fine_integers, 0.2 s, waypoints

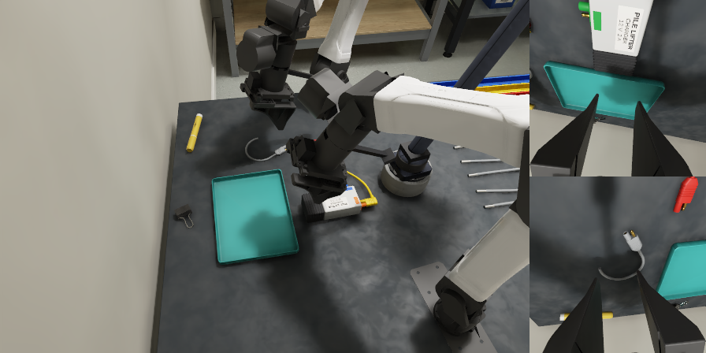R 235 -192 75, 31 10 -95, -7 99 9, 42. L 223 35 93, 44 -11 -89, 17 98 -4, 42. Camera 413 436 700, -13 -60 -79, -96 26 -4
23474,-19248,7455,-804,28190,1390,4200,22287,3514,9348,2204,26647,-1025,4200

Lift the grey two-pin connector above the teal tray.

23525,-17617,6783,-3733,27630,774,4198,22288,3515,9347,2197,26643,-1021,4217
